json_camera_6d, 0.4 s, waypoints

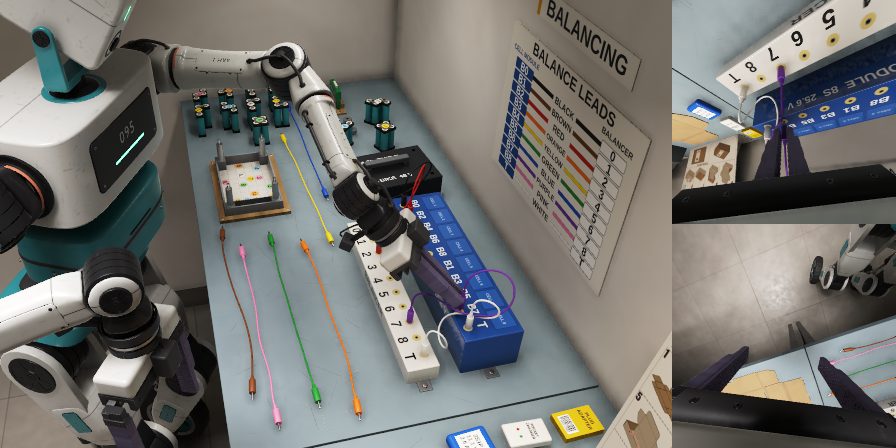R -224 268 923, 8 79 61, 25 -61 76, 128. L 209 126 1215, 68 66 31, 17 -56 81, 11. Base. Camera 982, 0 -78 -63
{"right": {"position": [-0.224, 0.268, 0.923], "rotation": [-0.965, -0.087, 0.249, 0.250, -0.606, 0.755], "gripper": 0.128}, "left": {"position": [0.209, 0.126, 1.215], "rotation": [-0.711, 0.499, 0.496, 0.174, -0.558, 0.811], "gripper": 0.011}, "base": [0.000, 0.000, 0.000]}

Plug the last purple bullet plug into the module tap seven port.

{"right": {"position": [-0.224, 0.268, 0.924], "rotation": [-0.965, -0.087, 0.249, 0.250, -0.606, 0.755], "gripper": 0.128}, "left": {"position": [0.209, 0.131, 1.219], "rotation": [-0.711, 0.498, 0.496, 0.175, -0.559, 0.811], "gripper": 0.001}, "base": [0.000, 0.000, 0.000]}
